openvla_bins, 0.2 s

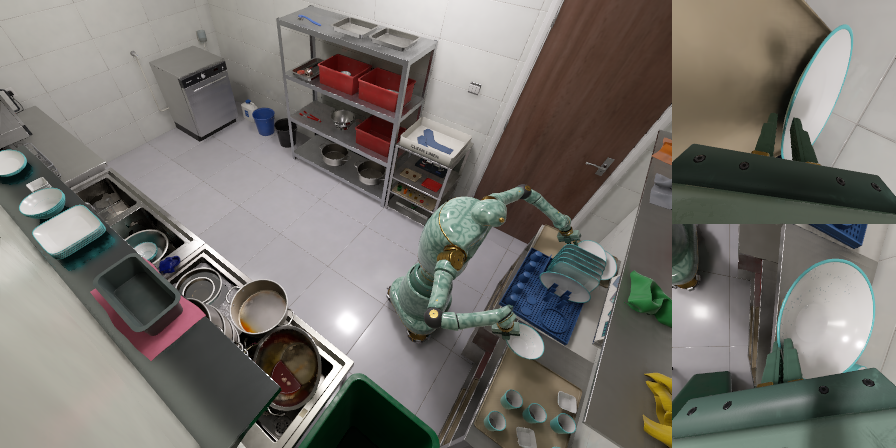R 804 532 1537, 39 65 66, 88 -4 -48, 2. L 1485 150 2030, 56 79 26, 56 -13 -82, 20. Base. Camera 2499, 1 -65 -76

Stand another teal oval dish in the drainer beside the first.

128 128 128 128 128 128 0 126 134 126 126 123 122 45 128 128 128
